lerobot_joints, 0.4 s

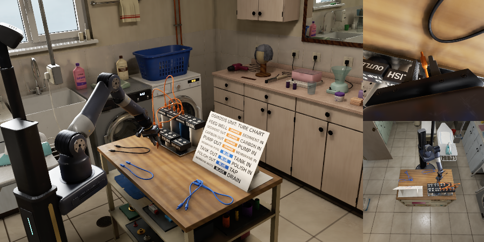R joints 0 60 74 -25 31 14, 646 -53 34, 29 -22 -93, -6 97 -25, 28. Torso joints 531. Base. Camera -859 -1200 935, 78 50 -37, 51 -86 -6
{"j1.pos": 0.5, "j2.pos": 59.7, "j3.pos": 74.2, "j4.pos": -24.9, "j5.pos": 30.9, "j6.pos": 13.7, "grip.pos": 26, "t1.pos": 531.2, "forward.pos": 0.0, "left.pos": 0.0, "turn_left.pos": 0.0}

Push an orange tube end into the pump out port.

{"j1.pos": 0.5, "j2.pos": 59.7, "j3.pos": 74.3, "j4.pos": -25.0, "j5.pos": 30.7, "j6.pos": 13.7, "grip.pos": 0, "t1.pos": 531.2, "forward.pos": 0.0, "left.pos": 0.0, "turn_left.pos": 0.0}
